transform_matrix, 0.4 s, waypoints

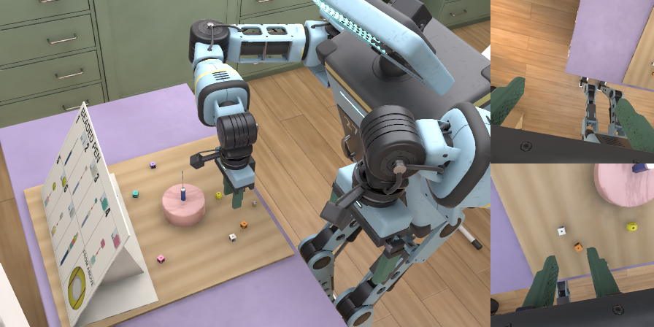R 445 -43 149, 0 0 -100, 0 -100 0, 36. L 441 351 457, 0 0 -100, 0 -100 0, 110. Base. Camera 839 694 1109, -35 -61 -71, -90 44 6
right matrix: 1.000 -0.001 -0.001 0.445 -0.001 -1.000 0.003 -0.043 -0.001 -0.003 -1.000 0.149; gripper: 0.036
left matrix: 1.000 0.001 0.001 0.441 0.001 -1.000 0.000 0.351 0.001 0.000 -1.000 0.457; gripper: 0.110
base: 0.000 0.000 0.000

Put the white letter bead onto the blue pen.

right matrix: 1.000 0.008 0.005 0.451 0.008 -1.000 0.014 -0.023 0.005 -0.014 -1.000 0.068
